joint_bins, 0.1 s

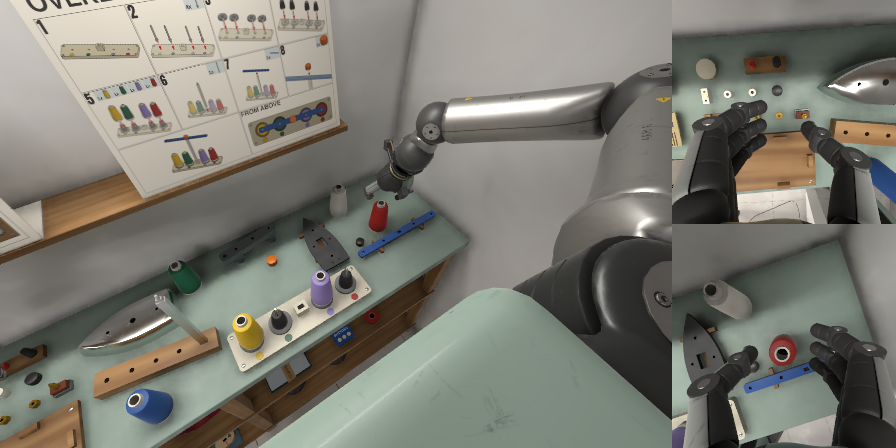R joints 100 74 -124 103 -47 -20 -141, 551 -477 149, 41 -11 -91, -25 -97 1, 61, tips 0 -40 145, 23 38 146, 0 38 147, -23 38 147. L joints 97 69 -118 97 -52 -6 -162, 561 439 151, 29 -4 -96, -14 -99 0, 39, tips 0 29 145, 23 -28 146, 0 -28 146, -23 -28 147. Torso joints 832. Base. Camera 119 -41 753, 53 -34 -78, -54 -84 0

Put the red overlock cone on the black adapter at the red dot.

127 129 128 130 129 127 128 122 128 128 128 128 128 128 128 128 128 128 128 128 128 128 128 128 128 128 128 81 128 128 128 128 128 128 128 128 128 128 128 128 128 128 128 128
